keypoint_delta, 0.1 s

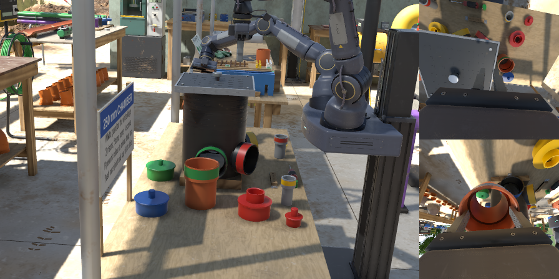R -23 443 2246, -17 71 -69, 99 12 -12, 92. L 118 252 1777, 0 100 -1, -1 -1 -100, 18. Base. Camera 1420, 1 30 95, 100 -4 0

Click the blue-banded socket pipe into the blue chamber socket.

R500500500496498500505499499 L500500500 B500497500
